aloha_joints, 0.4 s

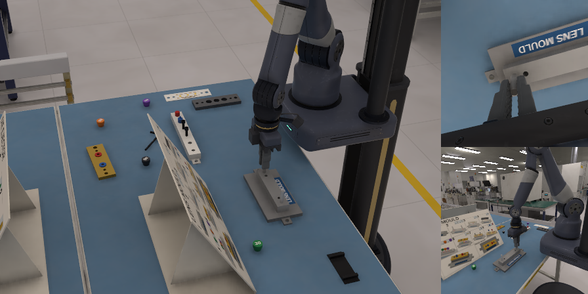R joints -40 37 118 0 25 40, 297 203 867, 0 0 -100, 0 100 0, 11. Torso joints 543. Base. Camera 830 1493 1910, -24 -78 -58, -96 29 1
[-0.705, 0.644, 2.055, 0.006, 0.441, 0.699, 0.10, 0.543, 0.000, 0.000, 0.000]

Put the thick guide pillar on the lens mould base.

[-0.703, 0.662, 2.054, 0.007, 0.424, 0.696, 0.00, 0.543, 0.000, 0.000, -0.001]
